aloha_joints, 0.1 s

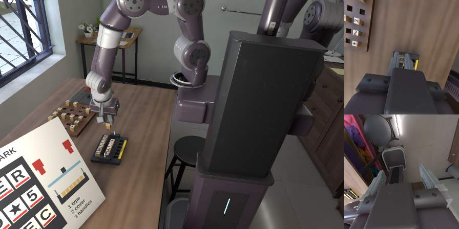R joints -5 -5 22 129 0 34 5, 306 -167 279, 0 0 -100, 0 -100 0, 94. L joints 111 16 62 87 43 30 -152, 27 482 100, 36 1 -93, 0 -100 -1, 16. Torso joints 786. Base. Camera -739 223 661, 84 1 -54, 8 -99 10
[1.940, 0.272, 1.088, 1.511, 0.746, 0.517, -2.645, 0.17, -0.085, -0.081, 0.386, 2.246, -0.002, 0.591, 0.086, 1.00, 0.786, 0.000, 0.000, 0.000]

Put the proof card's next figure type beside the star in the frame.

[2.007, 0.244, 1.119, 1.538, 0.728, 0.502, -2.693, 0.14, -0.085, -0.082, 0.386, 2.246, 0.000, 0.591, 0.085, 1.00, 0.786, 0.000, 0.000, 0.000]
